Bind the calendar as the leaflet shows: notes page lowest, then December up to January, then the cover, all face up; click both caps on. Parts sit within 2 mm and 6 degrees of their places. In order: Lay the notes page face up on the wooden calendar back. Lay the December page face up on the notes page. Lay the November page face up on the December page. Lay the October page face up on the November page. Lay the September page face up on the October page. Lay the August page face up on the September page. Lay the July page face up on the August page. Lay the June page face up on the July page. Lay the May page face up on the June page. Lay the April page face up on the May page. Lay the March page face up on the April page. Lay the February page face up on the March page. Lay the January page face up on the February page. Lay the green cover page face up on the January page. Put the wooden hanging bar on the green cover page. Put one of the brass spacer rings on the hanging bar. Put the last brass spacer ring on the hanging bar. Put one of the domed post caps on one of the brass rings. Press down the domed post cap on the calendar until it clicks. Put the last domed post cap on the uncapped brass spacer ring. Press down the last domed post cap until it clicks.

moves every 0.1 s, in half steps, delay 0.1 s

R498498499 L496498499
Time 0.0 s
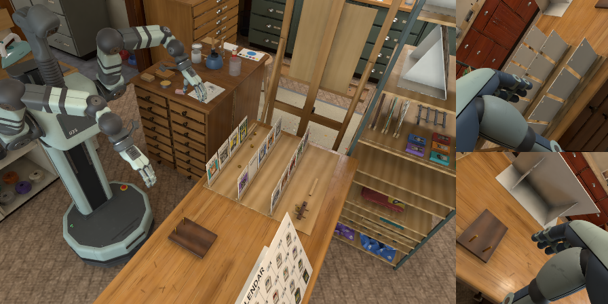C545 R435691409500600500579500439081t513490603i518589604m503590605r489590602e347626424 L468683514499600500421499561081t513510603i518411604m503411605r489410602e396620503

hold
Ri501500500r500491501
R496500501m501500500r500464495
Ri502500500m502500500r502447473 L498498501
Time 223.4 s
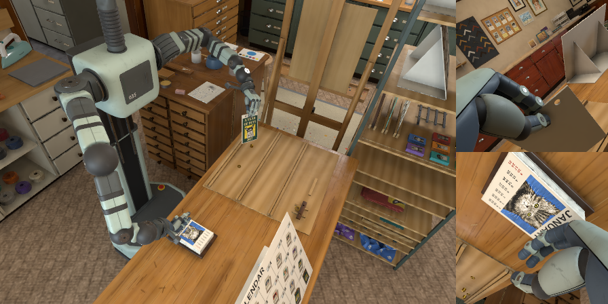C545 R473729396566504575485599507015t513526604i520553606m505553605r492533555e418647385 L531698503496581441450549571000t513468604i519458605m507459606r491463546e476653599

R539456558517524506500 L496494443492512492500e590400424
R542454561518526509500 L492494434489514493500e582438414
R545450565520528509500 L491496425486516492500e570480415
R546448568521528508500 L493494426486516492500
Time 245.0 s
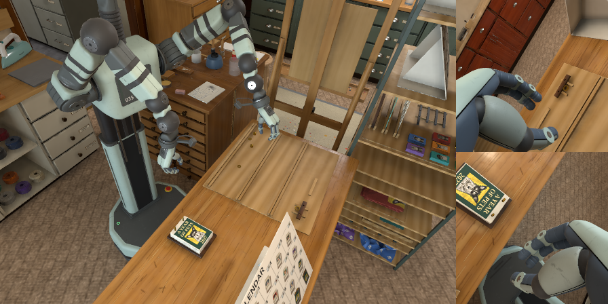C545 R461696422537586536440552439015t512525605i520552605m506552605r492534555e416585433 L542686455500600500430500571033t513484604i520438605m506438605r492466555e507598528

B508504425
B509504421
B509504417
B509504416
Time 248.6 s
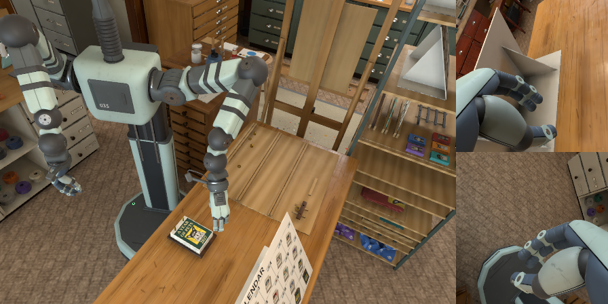C545 R384696393551586493415552511015t512525605i520552605m506552605r492534555e366585435 L500704373500600500477500597028t513481605i520440605m506440605r492466556e521609443

L586536558501476498500e479470492
L588538558501476498500e480482480
L589536556500476500500e483494471
L591536557500476500500e487504463
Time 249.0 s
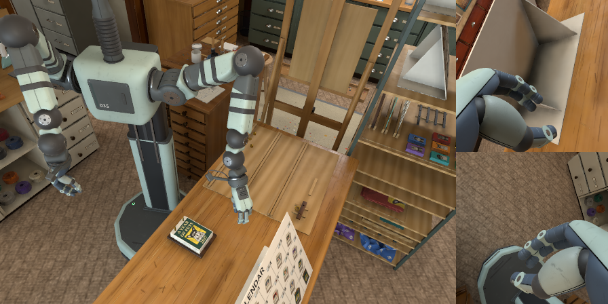C545 R383696392551586493415552511015t512525605i520552605m506552605r492534555e366585435 L519712385500600500460500592029t513482604i520440605m506440606r492466556e517602443

L589536556500476500500e492518461
L588536558498478499500e499530463
L587536556498478499500e515538483
L586536558500476500500e530544506
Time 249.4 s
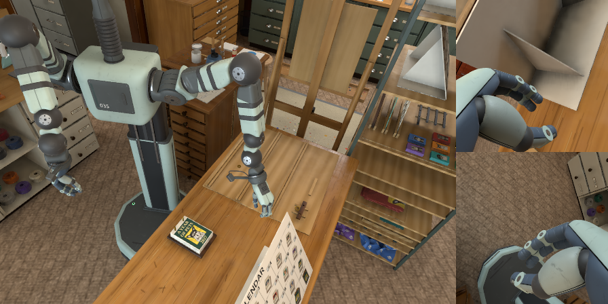C545 R383696392551586493415552511015t512525605i520552605m506552605r492534555e366585435 L538720396500600500445500583029t513482604i520440605m506440606r492466556e515605435

L586536558500476500500
L586536558501476498500
L588538558501476498500
L587536556500476500500
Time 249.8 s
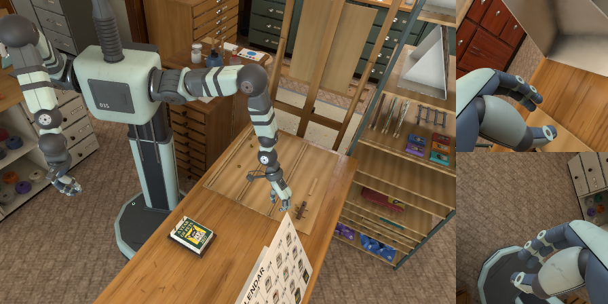C545 R384696393551586493415552511015t512525605i520552605m506552605r492534555e366585435 L557728408500600500431500572029t513482604i520440605m506440606r492466556e521614438

L586536558500476500500
L586536558499476498500
L587536556499476498500
L583536555500478500500
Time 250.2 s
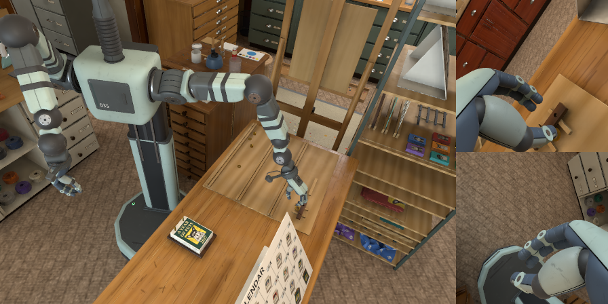C545 R383696392551586493415552511015t512525605i520552605m506552605r492534555e366585435 L576737420500600500419500559029t513482604i520440605m506440606r492466556e527626443

L567544544500482500500
L544550530501488498500
L519544515
L505532505
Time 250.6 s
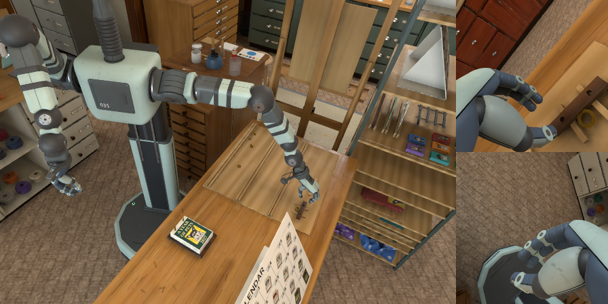C545 R384696393551586493415552511015t512525605i520552605m506552605r492534555e366585435 L591747429500600500412499548029t513482604i520440605m506440606r492466556e531640451

L498516499
hold
L498498501
hold
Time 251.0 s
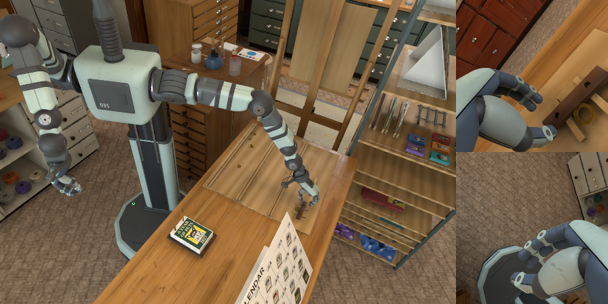C545 R383696392551586493415552511015t512525605i520552605m506552605r492534555e366585435 L592751430500600500412500547029t513482604i520440605m506440606r492466556e531646454

hold
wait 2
L495496503
hold
hold
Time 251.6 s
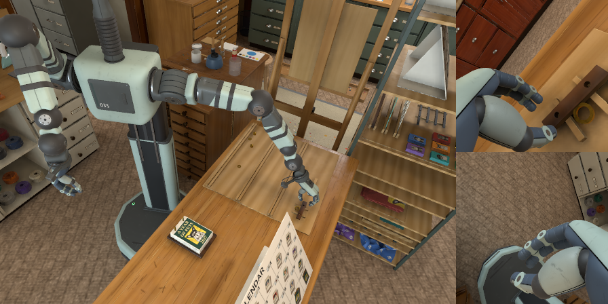C545 R383696392551586493415552511015t512525605i520552605m506552605r492534555e366585435 L591751430500600500412500547029t513482604i520440605m506440606r492466556e531645454

hold
L496500499
L494504498
L492506498
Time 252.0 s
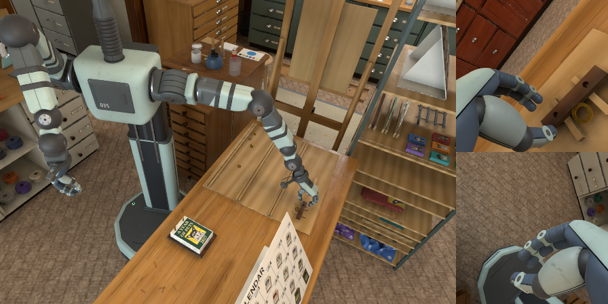C545 R383696392551586493415552511015t512525605i520552605m506552605r492534555e366585435 L591752429500600500412500548029t513482604i520440605m506440606r492466556e531645454

L492506498
L494506498
L498508501
L499508502
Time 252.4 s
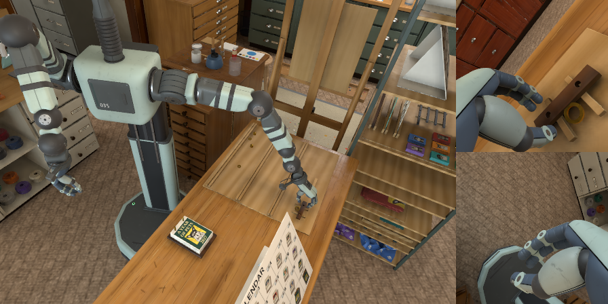C545 R383696392551586493415552511015t512525605i520552605m506552605r492534555e366585435 L590754429500600500412500548029t513482604i520440605m506440606r492466556e531647455

L497510503
L498510501
L498508501
L497508503
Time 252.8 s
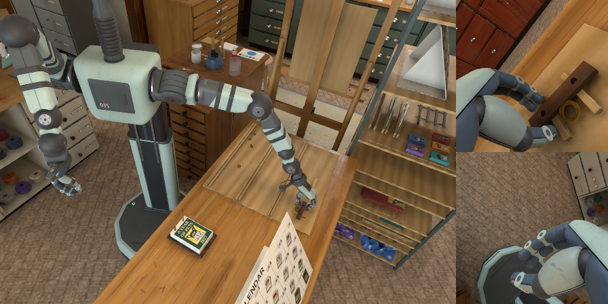C545 R383696392551586493415552511015t512525605i520552605m506552605r492534555e366585435 L590756429500600500412500548029t513482604i520440605m506440606r492466556e531650456

L497498503
L497496503
Li500500501
hold
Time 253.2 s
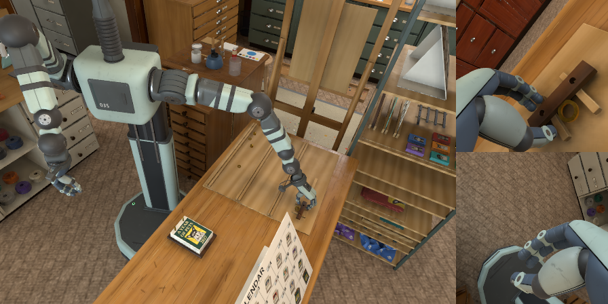C545 R383696392551586493415552511015t512525605i520552605m506552605r492534555e366585435 L590756429500600500412500547029t513482604i520440605m506440606r492466556e531650456

hold
hold
Lt500499500i500502500m500502500
Lt500495500i500506500m500506500
Lt500492500i500507500
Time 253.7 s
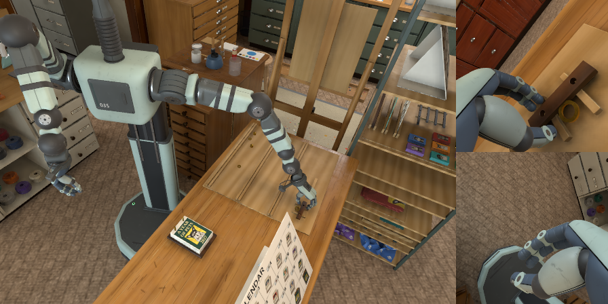C545 R383696392551586493415552511015t512525605i520552605m506552605r492534555e366585435 L590756429500600500412500548028t513481604i520441606m506441606r492466556e531650456

Lt500495500i500507499m500506499
Lt500496500i500506499m500505499
Lt500500499i500502500m500501500
Lt500495498i500503499m500501499r500500499
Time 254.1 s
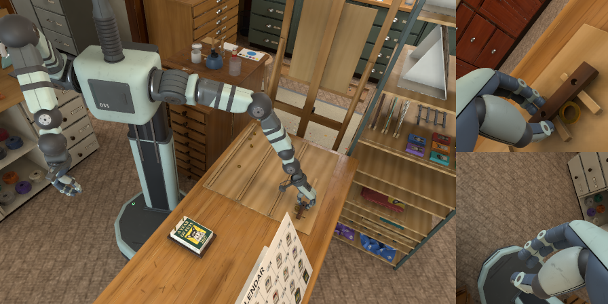C545 R383696392551586493415552511015t512525605i520552605m506552605r492534555e366585435 L590756429500600500412500548016t513476605i520448606m506447605r492466556e531650456

Lt501490498i499504499m499503499r500500497
Lt501488497i499505498m499504498
Li499505498
Li499506498m500506498r500500498
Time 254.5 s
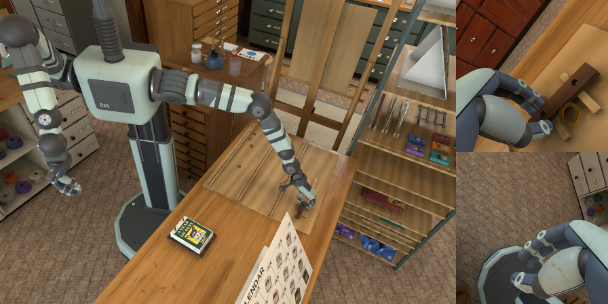C545 R383696392551586493415552511015t512525605i520552605m506552605r492534555e366585435 L590756429500600500412500548014t512474604i520448605m505447605r492466554e531650456

Lr500500498
Lr500500498
Lm500505498r500502499
hold
Lr500502499
Lr500502500
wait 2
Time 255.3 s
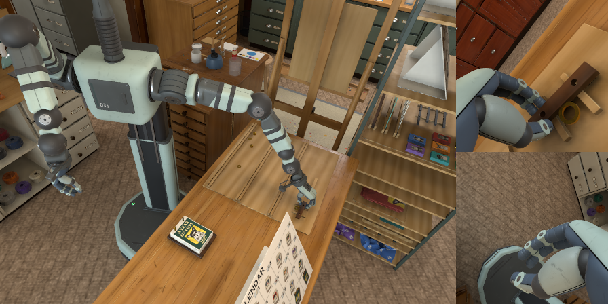C545 R383696392551586493415552511015t512525605i520552605m506552605r492534555e366585435 L590756429500600500412500548014t512474604i520448605m506448605r492469551e531650456

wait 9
Le503504511
hold
L498492506
L498484501
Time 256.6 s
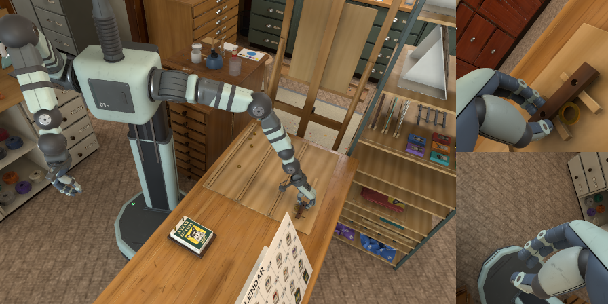C545 R383696392551586493415552511015t512525605i520552605m506552605r492534555e366585434 L590756429500600500412500547014t512474604i520448605m506448605r492469551e531650457

L498474499
L496466501e496470462
L480464497e491462446
L460468494499500502500e485460440
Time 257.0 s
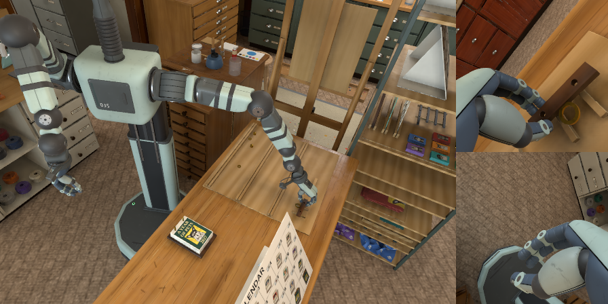C545 R383696392551586493415552511015t512525605i520552605m506552605r492534555e366585435 L590751429501600500412500547014t512474604i520448605m506448605r492469551e531645452

L433474489
L409482484
L399486482
L397488481500502500500
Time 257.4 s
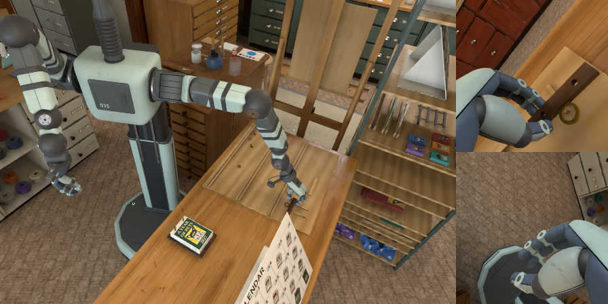C545 R383696392551586493415552511015t512525605i520552605m506552605r492534555e366585435 L575746425500600500412500547014t512474604i520448605m506448605r492469551e527635439

L395488481
L396488479
L398488479
L397490481e487480486
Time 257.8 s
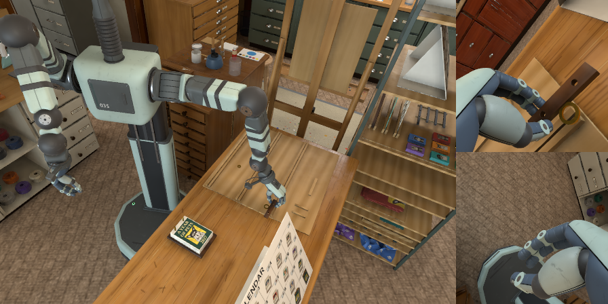C545 R383696392551586493415552511015t512525605i520552605m506552605r492534555e366585435 L553744421500600500412500548014t512474604i520448605m506448605r492469551e522628430

L395490481
L395488481
L397488481
L397490481
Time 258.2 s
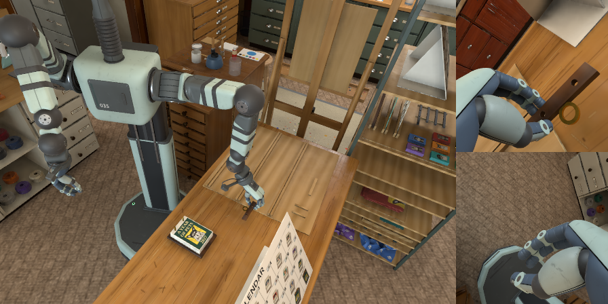C545 R383696392551586493415552511015t512525605i520552605m506552605r492534555e366585435 L531742416500600500412500548014t512474604i520448605m506448605r492469551e519624427

L400490480e493534478
L404488481500502500500e461540436
L402488481e418542396
L396490479
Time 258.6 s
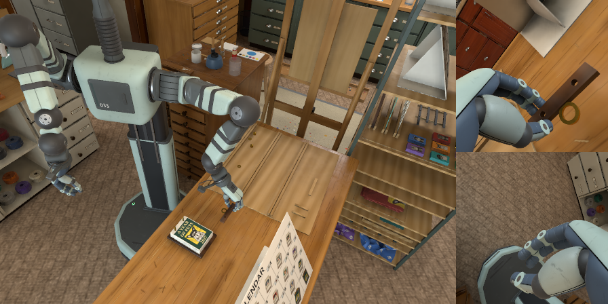C545 R384696393551586493415552511015t512525605i520552605m506552605r492534555e366585435 L510740412500600500413500549014t512474604i520448605m506448605r492469551e516630421

L392490478e357536390
L393488480e336514409
L395486483498500501500e323488433
L397488481e333480460
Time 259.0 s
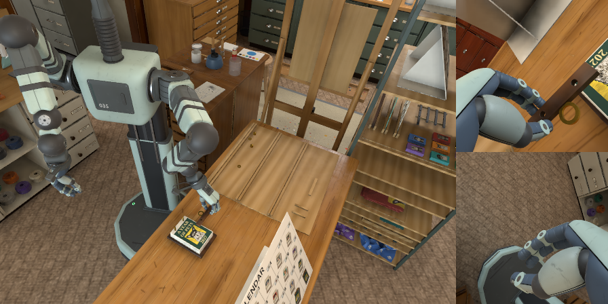C545 R383696392551586493415552511015t512525605i520552605m506552605r492534555e366585435 L488738406500600500413500550014t512474604i520448605m506448605r492469551e487637398

L411498483e382492484
L427514487e415506494
L458520493e440508499
L484522498e469510500
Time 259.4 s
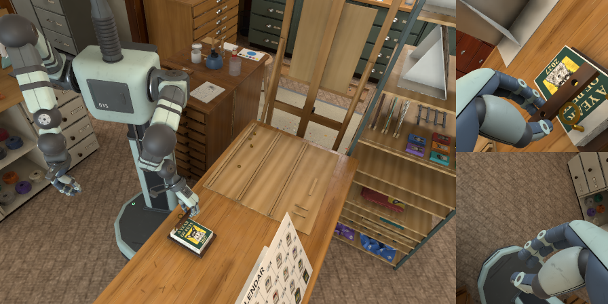C545 R383696393551586493415552511015t512525605i520552605m506552605r492534555e366585435 L471739403499600499413500550014t512474604i520448605m506448605r492469551e459636392

L498514499e485506500
Le500502500
hold
hold
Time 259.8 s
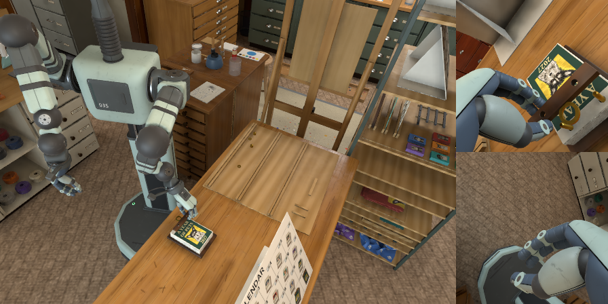C545 R383696392551586493415552511015t512525605i520552605m506552605r492534555e366585435 L470742403499600499413500550014t512474604i520448605m506448605r492469551e454637392

hold
L482502504502500499500
L469506506
L476508506
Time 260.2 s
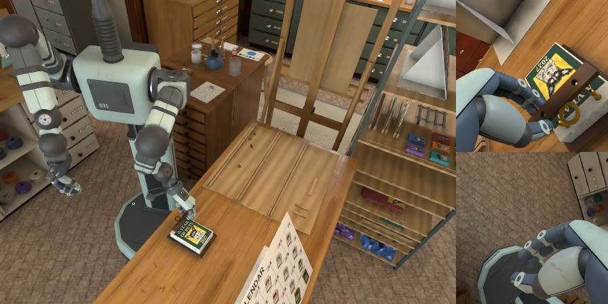C545 R383696392551586493415552511015t512525605i520552605m506552605r492534555e366585435 L468742403500600500413499550014t512474604i520448605m506448605r492469551e453638392

hold
L499502502
L501502502
L499506502
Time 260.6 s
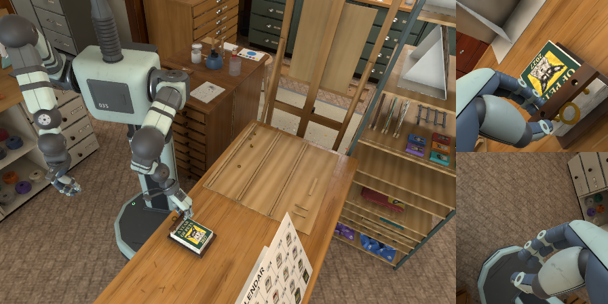C545 R383696392551586493415552511015t512525605i520552605m506552605r492534555e366585435 L466743403500600501413500550014t512474604i520448605m506448605r492469551e450639393

L499510502
hold
L499502504
hold
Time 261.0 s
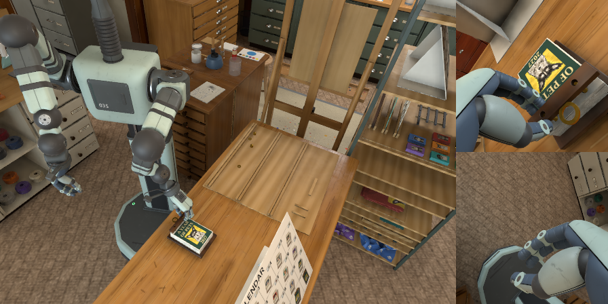C545 R383696392551586493415552511015t512525605i520552605m506552605r492534555e366585435 L466745403500600501413500550014t512474604i520448605m506448605r492469551e450641393

hold
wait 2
L499502502
L499508502
L499512502
